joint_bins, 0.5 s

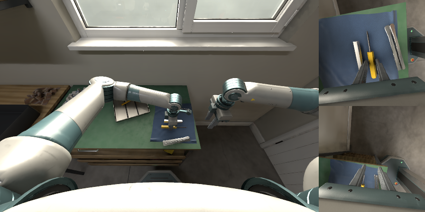R joints 76 61 -89 134 -103 87 -16, 432 -288 142, 0 0 -100, -100 1 0, 46. L joints 73 6 -103 100 71 -79 6, 469 -78 22, 0 0 -100, -100 3 0, 30. Torso joints 770. Base. Head 0 52. Camera 131 -2 688, 61 0 -79, 0 -100 0

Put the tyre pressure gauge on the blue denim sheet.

128 128 128 128 128 128 128 92 142 139 141 142 142 116 139 60 128 128 128 128 128 128
